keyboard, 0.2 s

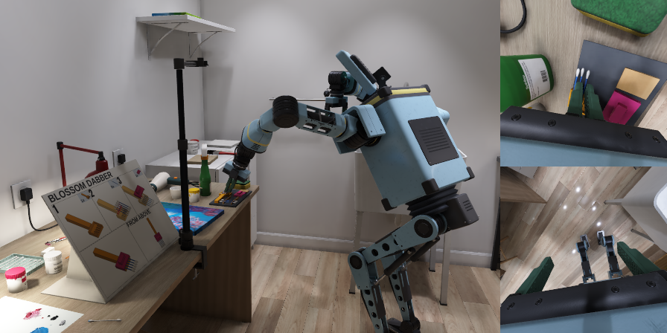R 417 258 2024, 0 100 0, 78 0 62, 110. L -102 531 1786, -40 91 12, 87 42 -26, 6. Base. Camera 556, 0 23 97, 100 1 0

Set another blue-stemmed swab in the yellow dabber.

L> r1 z2
